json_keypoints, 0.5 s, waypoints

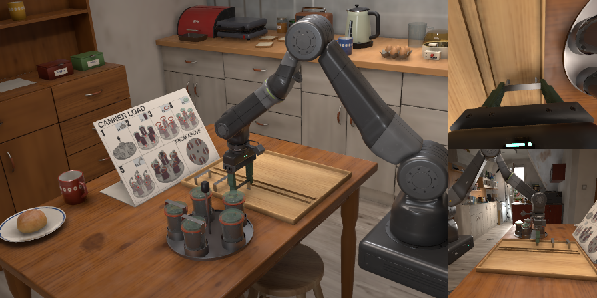R 602 67 805, -1 0 -100, -1 100 0, 74. Base. Camera -292 1112 1536, 62 -68 -40, -76 -65 -8
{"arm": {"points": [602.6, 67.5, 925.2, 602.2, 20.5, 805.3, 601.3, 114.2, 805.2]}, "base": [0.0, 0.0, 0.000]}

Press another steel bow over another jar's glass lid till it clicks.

{"arm": {"points": [570.0, 116.0, 1022.8, 578.6, 75.0, 902.8, 560.9, 156.8, 902.7]}, "base": [-0.2, -0.2, 0.000]}
